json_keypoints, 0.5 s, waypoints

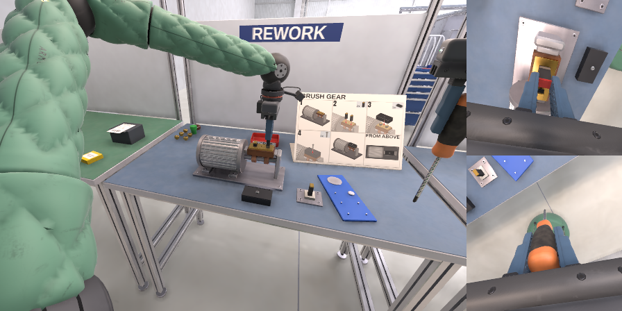R 578 -68 333, 1 0 -100, 4 -100 0, 29. L 734 311 174, 0 0 -100, -95 -30 0, 17. Base. Camera 137 53 449, 72 49 -48, 56 -83 0
{"right": {"points": [577.8, -68.0, 452.5, 577.5, -43.2, 332.6, 579.2, -92.2, 332.5]}, "left": {"points": [734.0, 311.5, 294.4, 716.3, 305.5, 174.4, 751.5, 316.8, 174.3]}, "base": [0.0, 0.0, 0.000]}

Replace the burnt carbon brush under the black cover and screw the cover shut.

{"right": {"points": [577.5, -68.0, 452.9, 577.7, -57.7, 332.9, 578.4, -77.6, 332.9]}, "left": {"points": [775.9, 336.5, 327.6, 766.2, 333.1, 207.7, 785.3, 339.2, 207.6]}}
